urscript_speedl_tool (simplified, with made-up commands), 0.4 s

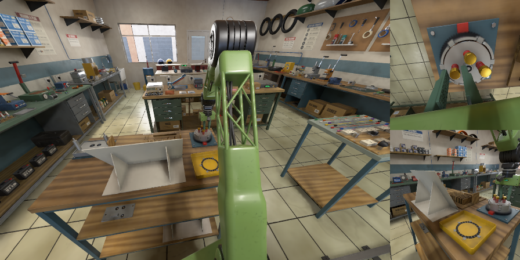R 88 529 847, 0 100 0, -96 0 -29, 28. Base. Head -22 32. Camera 623, 0 54 84, 100 0 0

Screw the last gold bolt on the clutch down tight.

speedl(in_tool([0.000, 0.000, 0.000, 0.00, 0.00, -1.43]), a=5)
rq_move(187)
set_base([0.000, 0.000, 0.000])
set_head([0.00, 0.00])
